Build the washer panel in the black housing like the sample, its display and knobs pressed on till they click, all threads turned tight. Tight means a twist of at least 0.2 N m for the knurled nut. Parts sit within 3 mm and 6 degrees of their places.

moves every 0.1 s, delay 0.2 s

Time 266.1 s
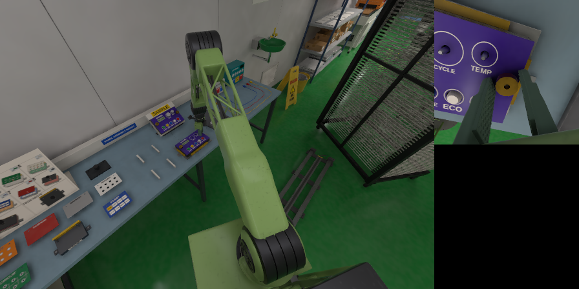C549 R465726473499600500504500600032e483560422

R500500500500460500500
R500500500500460500500
R500500500500460500500
R500500500500459500500
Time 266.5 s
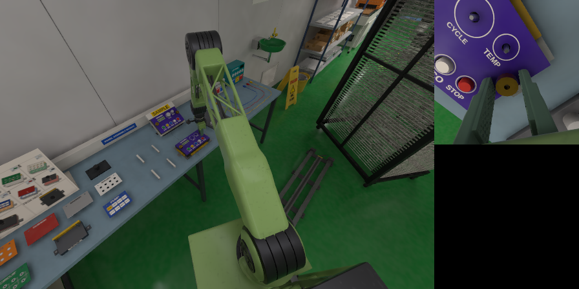C549 R465726473500600500451500587032e483560422

R500500500500459500500
R500500500500460500500
R500500500500460500500
R500500500500460500500
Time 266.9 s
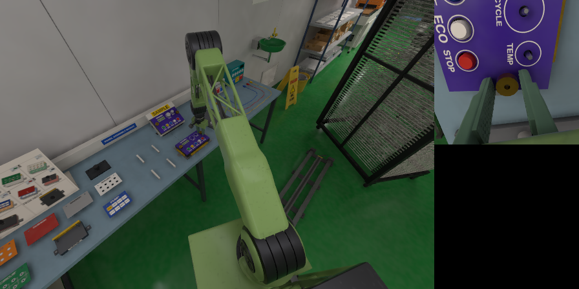C549 R465726473500600500409500542032e483560422

R500500500500465500484
R500500500500494500500
R500500501500525500500
R500500501500538500500
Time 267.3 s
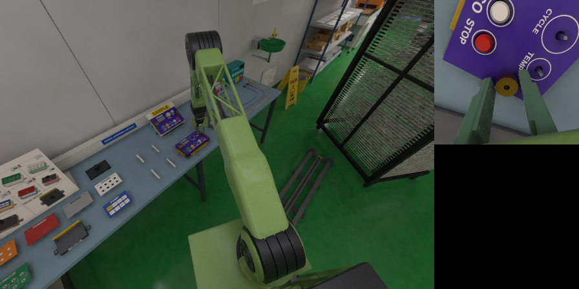C549 R465726473500600500400500492028e483560422

R500500500500541500500
R500500500500541500500
R500500500500540500500
R500500500500540500500
